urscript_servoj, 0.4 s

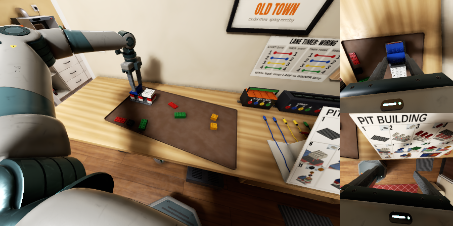R joints -6 118 23 119 -58 89 -144, 415 -437 253, 0 0 -100, 0 -100 0, 128. L joints 117 57 -121 86 105 -83 117, 627 473 98, 0 0 -100, 100 5 0, 62. Torso joints 653. Base. Head 23 46. Camera 128 31 500, 64 27 -72, 39 -92 0
servoj([-0.1009, 2.0657, 0.3979, 2.0695, -1.0084, 1.5596, -2.5200]) # right
rq_move(0) # right
servoj([2.0441, 0.9951, -2.1177, 1.5095, 1.8320, -1.4485, 2.0490]) # left
rq_move(131) # left
set_torso([0.653])
set_base([0.000, 0.000, 0.0000])
set_head([0.4025, 0.7945])

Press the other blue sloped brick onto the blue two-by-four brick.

servoj([-0.1120, 2.0730, 0.4015, 2.0631, -1.0063, 1.5549, -2.5229]) # right
servoj([2.0094, 0.9943, -2.1188, 1.5058, 1.8203, -1.4201, 2.0460]) # left
rq_move(151) # left
set_base([0.000, 0.000, 0.0002])
